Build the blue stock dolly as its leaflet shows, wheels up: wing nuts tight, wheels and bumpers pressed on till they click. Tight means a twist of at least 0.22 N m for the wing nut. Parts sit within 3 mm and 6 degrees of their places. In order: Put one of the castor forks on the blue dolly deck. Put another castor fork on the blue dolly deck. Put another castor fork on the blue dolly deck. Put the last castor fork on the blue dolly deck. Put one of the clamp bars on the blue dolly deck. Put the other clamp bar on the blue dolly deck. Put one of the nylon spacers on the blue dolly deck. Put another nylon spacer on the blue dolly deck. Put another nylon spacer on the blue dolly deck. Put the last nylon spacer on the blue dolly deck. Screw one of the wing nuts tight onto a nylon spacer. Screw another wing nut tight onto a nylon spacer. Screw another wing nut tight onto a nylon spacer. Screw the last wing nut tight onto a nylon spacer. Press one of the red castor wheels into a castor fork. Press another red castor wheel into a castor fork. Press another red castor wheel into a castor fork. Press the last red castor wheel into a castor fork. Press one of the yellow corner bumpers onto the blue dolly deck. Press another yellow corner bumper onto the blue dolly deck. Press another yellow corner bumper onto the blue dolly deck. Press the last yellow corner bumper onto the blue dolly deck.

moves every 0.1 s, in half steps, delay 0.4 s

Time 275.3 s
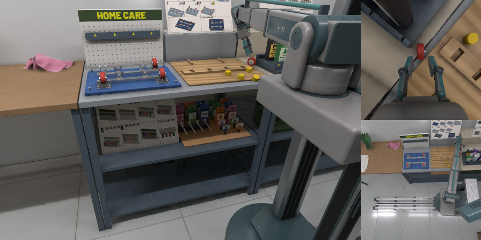C530 R606587596535591479447500415036e588535583

R508520493
hold
hold
hold
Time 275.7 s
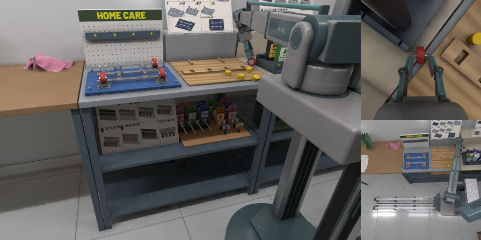C530 R608593594534591477443500418036e590540582

R502500501500500500464
hold
hold
R500500500
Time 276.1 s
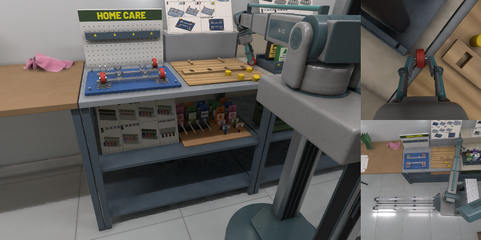C530 R609595593534591477443500418036e591542582

hold
hold
hold
hold
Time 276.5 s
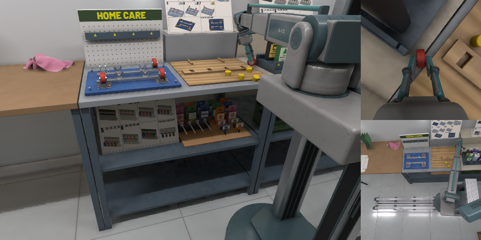C530 R610595594534591477443500418020e591542582

R500472500498496503500
R496440499496490505500
R477400494493478509500
R450380486492466514500
R409392474489456517500
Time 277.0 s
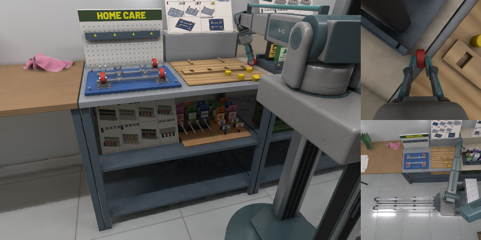C530 R610595594534591477443500418019e591542582

R374420462488450519500
R348456454488448519500
R336480453490446520500
R332494452490446520500
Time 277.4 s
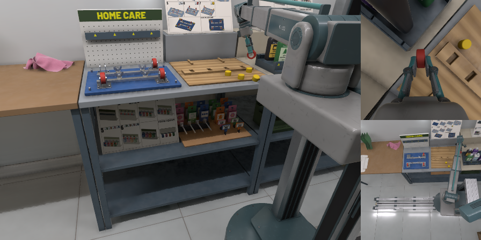C530 R606582593532592478452495412019e590530581

R332498452491446518500
R332500452491448518500
R332500452491448518500
R332500452492446519500
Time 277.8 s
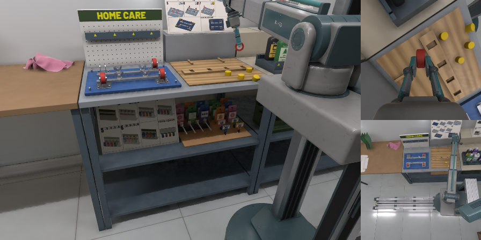C530 R584572586528594481480486403019e571520573

R332500452494446518500
R332500452494446518500
R330500451495446516500
R332500452495446516500
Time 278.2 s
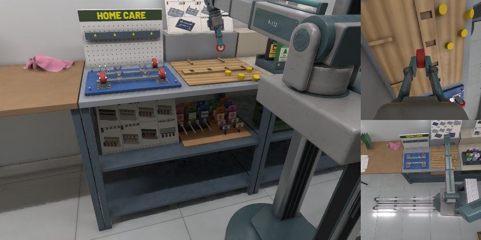C530 R556571578524596484513480403019e549519563

R330502451495446516500
R332502452496446515500
R332500452496444515500
R332500452497444513500
